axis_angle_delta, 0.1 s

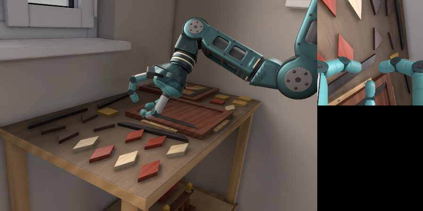R 363 288 69, 45 45 -77, 89 -27 36, 36, tips 0 -26 136, 22 13 137, -23 13 136. Base. Camera -275 598 308, 83 -47 -30, -47 -88 8

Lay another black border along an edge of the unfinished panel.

position: -0.3 -0.9 -1.0; rotation: 0.02 0.68 -0.74 21.7; gripper: 3.6; thumb: 0.0 0.0 0.0; index: 0.0 0.0 0.0; middle: 0.1 0.0 0.1
base: 0.0 0.0 0.0
